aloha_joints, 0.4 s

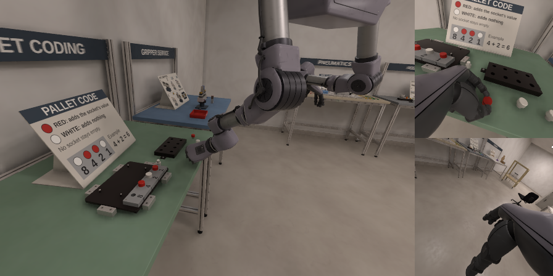R joints -11 25 103 -13 -99 113, 330 -512 1060, 12 -4 -99, -31 -95 0, 96, tips 15 -12 123, 26 105 124, 5 106 125, -16 106 122, -40 102 103. L joints -28 1 90 120 30 -36, 296 269 876, 68 -18 -71, -18 -98 9, 7, tips 13 -29 124, 22 -59 125, 5 -43 69, -11 -40 61, -27 -37 56. Torso joints 729. Base. Camera -431 597 1301, 81 -44 -39, -46 -89 6
[-0.494, 0.026, 1.571, 2.087, 0.526, -0.626, 0.07, 0.013, -0.029, 0.124, 0.022, -0.059, 0.125, 0.005, -0.043, 0.069, -0.011, -0.040, 0.061, -0.027, -0.037, 0.056, -0.188, 0.430, 1.790, -0.219, -1.722, 1.966, 1.00, 0.015, -0.012, 0.123, 0.026, 0.105, 0.124, 0.005, 0.106, 0.125, -0.016, 0.106, 0.122, -0.040, 0.102, 0.103, 0.729, 0.000, 0.000, 0.000]

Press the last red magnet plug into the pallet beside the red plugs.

[-0.587, 0.071, 1.752, 2.215, 0.670, -0.652, 0.00, 0.017, -0.049, 0.118, 0.020, -0.040, 0.118, 0.005, -0.043, 0.065, -0.011, -0.041, 0.058, -0.027, -0.038, 0.053, -0.189, 0.429, 1.791, -0.219, -1.723, 1.966, 1.00, 0.015, -0.012, 0.123, 0.026, 0.105, 0.124, 0.005, 0.106, 0.125, -0.016, 0.106, 0.122, -0.040, 0.102, 0.103, 0.729, 0.000, 0.000, 0.000]
